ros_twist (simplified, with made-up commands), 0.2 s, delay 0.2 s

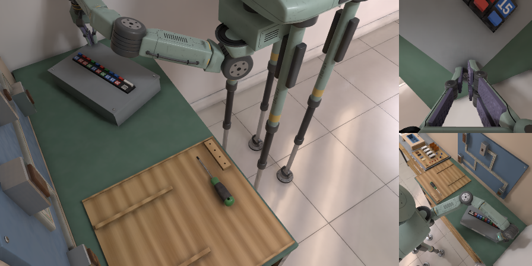R 571 -485 95, 0 0 -100, 87 -50 0, 7. Base. Camera 792 680 923, -32 -51 -80, -84 54 -1

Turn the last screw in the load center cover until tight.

twist: {linear: {x: 0.008, y: -0.012, z: 0.000}, angular: {x: 0.00, y: 0.00, z: -2.03}}
gripper: {position: 0.000}
cmd_vel: {linear: {x: 0.000, y: 0.000}, angular: {z: 0.00}}
